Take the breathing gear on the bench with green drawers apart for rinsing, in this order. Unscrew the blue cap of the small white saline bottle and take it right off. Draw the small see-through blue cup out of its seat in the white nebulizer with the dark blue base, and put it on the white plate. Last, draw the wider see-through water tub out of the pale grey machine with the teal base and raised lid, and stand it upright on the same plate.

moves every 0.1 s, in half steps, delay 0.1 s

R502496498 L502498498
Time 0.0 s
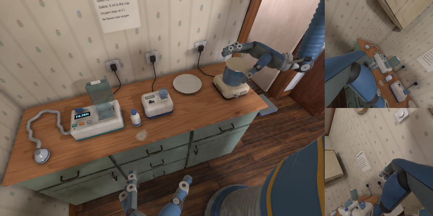C551 R589631425410534473460459582154t526483696i537667699m507668700r478668694e663525428 L493639286516533593598483489154t526517696i537333699m507332700r478331694e521555130

hold
Ri501500500m501500500r500484502
Ri503500500m502500500r500434490
Ri504500500m503500500r502406454
Rm503500500r504419417
Ri502501500r504462425
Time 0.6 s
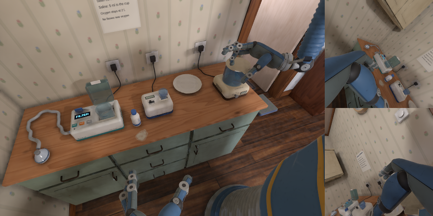C551 R589631425410534473460459582154t526483696i540667699m509668700r479585667e663525428 L493639286516533593598483489154t526517696i537333699m507332700r478331694e521555130

hold
Rr500500488
hold
hold
Li502500500m501500500r500517502
Li503500500m502500500r500566490
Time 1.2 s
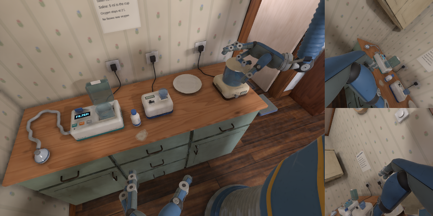C551 R589631425410534473460459582154t526482696i542668698m511668700r481565607e663525428 L493639286516533593598483489154t526517696i537333699m507332700r478331694e521555130

Li504500500m503500500r502594454
Lm503500500r504581417
Lr504538425
hold
hold
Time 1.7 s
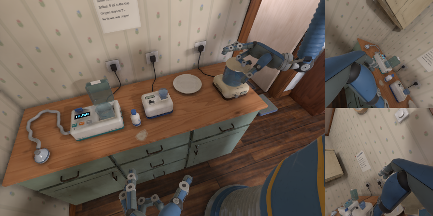C551 R589631425410534473460459582154t526482696i542668698m511668700r481565607e663525428 L493639286516533593598483489154t526517696i541333699m511332700r481436619e521555130

R497496496t500501500i500496501m500499500 L500498500t500499500i500502501m500501500
R477498498499502496500t500509502i500488501m500491500 L495502509500498502500t500491502i500513501m500509500r500500499
R451498498499502492500t500513502i500486501m500488500 L492508524500494502500t500487502i500515501m500512500
R415498500495504485500t500514502i500488500m500488500 L485516543499490504500t500486502i500512500m500512500
R385496503495506481500i500489500m500488500 L478524562499486504500i501510499m500512500
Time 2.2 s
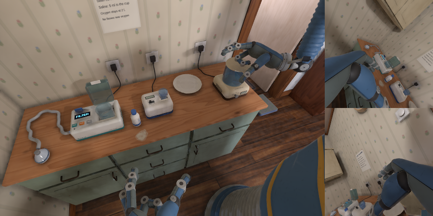C551 R586632425410535473460460582143t526489698i542656700m511660700r481564607e661524428 L492640287515533593598484490142t526511698i541346700m511340700r482435607e519555133

R367496504494508477500i500489500m500488500 L474530575499484504500i501511500m500512500
R359496503496508474500i500489500m500488500 L473534583499482506500t500499498i500512500m500512500
R358494501496510474500t500502498i500489500m500488500 L472534588499480506500t500498498i500513500m500512500
R358492499496510474500t500507499i500489500m500488500 L472534590499480506500t500492499i500512500m500512500
R358494499495510472500t500509499i500488500m500488500 L472534592499480506500t500489500i500505500m500512500
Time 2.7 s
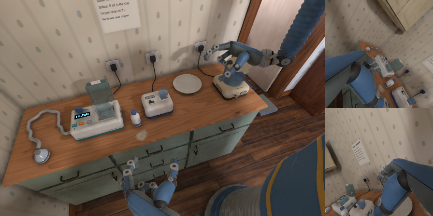C551 R560633426415547474457470585116t527499699i541639700m511642700r481564607e647513418 L486646302504534594599488500114t527501698i542363700m511359700r482435607e503554159

R356494499497510472500t500510500i500488500m500488500 L472534592497480507500t500489500i500505500m500505500
R355494495497512472500t500511500i500489500m500488500e377452394 L472534592497480507500t500489500m500505500
R355494491497514470500t500512500i500495500m500495500e371456379 L470534592497480507500t500489500m500503500
R355494479497516468500t500511500i500496500m500495500e363458358 L470536590499480506500t500501500m500501500
R355496469498518466500t500511500m500497500e363466342 L470534590499480506500t500495500i500504500m500505500r500500498
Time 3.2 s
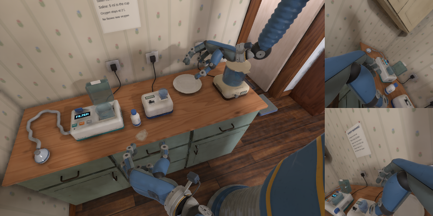C551 R531634426424561477458482589082t527515698i541622700m511624700r481564607e628503401 L479654321490535593599492514087t527484698i542372700m511370700r482435607e494559190

R362496460498520466500t500503500i500499500m501500500e367474333 L471532586499480506500t500498500i500501500m500501500r499500500
R369496455500520465500t500505499i500497499m500496499r500500498e369488321 L473530581497480507500r500500501
R375496452500520465500t500504500i501500500m500499500r500500499e370502311 L474530577497480507500t500498500i500499500m501500500r500500501
R378496451500520465500t500505500i500501500 L474530577497482507500t500493499i500503500m500503499r500500497
R378496451500520465500i500499500m500499500 L474532575499484506500t500499500i500499500m501500500r500500499
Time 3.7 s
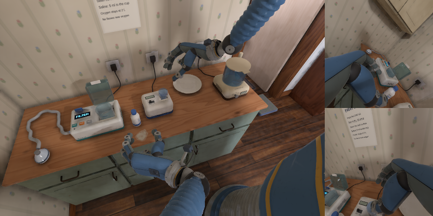C551 R504636420438577482466495594068t527525698i542619699m511620699r481565606e605496370 L471661339476535590596496527082t527481698i542373700m511372700r482435607e492568215

R378498451501520467500t500510499i499495499m500495499r500501497 L475536573499486504500t500499500m500499500r500500501
R380498451501518467500t500501500i500501500m501500500r500500501 L474538567499486504500r500500502
R399498452502516473500i500502500m500502500e403590354 L482532554
R424498456503512479500e429576402 L488528536
R448498464506510485500e453556449 L491520522
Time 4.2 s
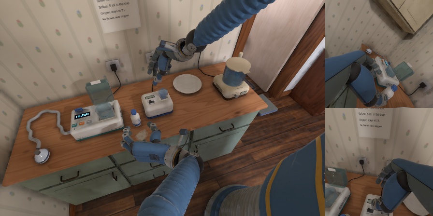C551 R482637412457589486479504598063t527531698i542619699m511619699r481565606e585506336 L465669353466535587593499536080t527479698i542372700m511372699r482435607e495578234

R459496472506510487500e464544480 L494518515498498500500
R462496476504510487500e469540497 L494516515
R457500471502510486500e467544509 L494518515
R447504448502514477500e462554516 L495524517
R441504423503520469500e453570522 L494524515
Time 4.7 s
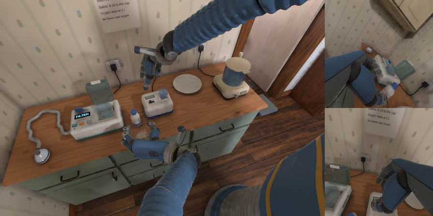C551 R472638406467594491487505599066t527529698i542620699m511621699r481564607e579513328 L464674357465535587593500538080t527479698i542372700m511372699r481435606e497582238

R445504402506524463500e443588525 L498516511
R454506392506526463500e438606528
R465514396507524466500e435622535
R472524405503522471500e434638541
R483536434500514478500e445628546
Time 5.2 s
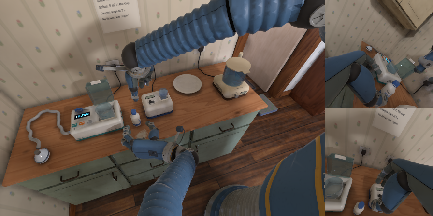C551 R463640388490600499505501600066t527529698i542620699m511621699r481564607e569528329 L462677359465535587593500538080t527479698i542372700m511372699r481435606e498585240

R492548465e459602547 L502496502
R502542489e476564540
Re487540533
R506508501496498503500
hold
